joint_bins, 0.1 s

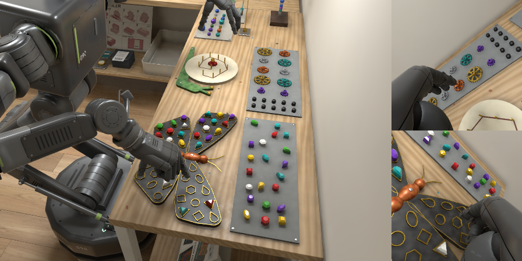R joints 112 86 -111 136 -123 58 -129, 406 -300 838, 0 0 -100, 99 16 0, 70, tips 15 -12 123, 15 102 125, 6 44 74, -9 40 66, -21 39 60. L joints 84 60 -53 129 66 -97 60, 448 230 961, 0 0 -100, -100 0 0, 96, tips 15 12 123, 21 -106 124, 4 -106 125, -13 -107 122, -28 -104 102. Torso joints 192. Base. Camera 583 -776 1467, -15 71 -69, 98 20 0

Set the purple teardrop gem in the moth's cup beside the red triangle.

126 114 129 121 123 132 144 165 128 136 129 128 121 129 128 128 128 128 128 128 128 128 128 128 128 128 128 128 128 128 255 128 128 128 128 128 128 128 128 128 128 128 128 128 128 128 128 128 128 128
